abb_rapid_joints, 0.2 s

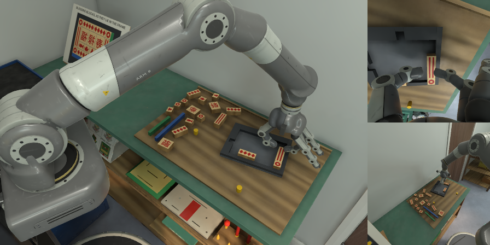R joints 6 61 1 72 -18 53 43, 737 -72 62, 3 -4 -100, 52 -85 5, 22, tips 0 -24 158, 30 123 159, 0 21 160, -30 123 158. Torso joints 838. Camera 124 -485 805, 36 64 -68, 87 -49 0
MoveAbsJ [5.6,61.0,0.8,72.0,-18.2,52.8,42.5], vmax, fine, tool0;
g_MoveTo 22.4;
Set_thumb [0.0,-24.3,157.9];
Set_index [30.3,122.8,158.8];
Set_middle [0.0,21.4,160.0];
Set_ring [-30.3,123.4,158.0];
Set_torso [838.4];

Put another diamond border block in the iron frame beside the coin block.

MoveAbsJ [-0.4,60.3,-2.3,72.2,-15.3,54.0,55.2], vmax, fine, tool0;
g_MoveTo 22.2;
Set_thumb [0.0,-24.6,157.9];
Set_index [30.3,124.8,156.6];
Set_middle [0.0,21.5,159.9];
Set_ring [-30.3,124.1,157.4];
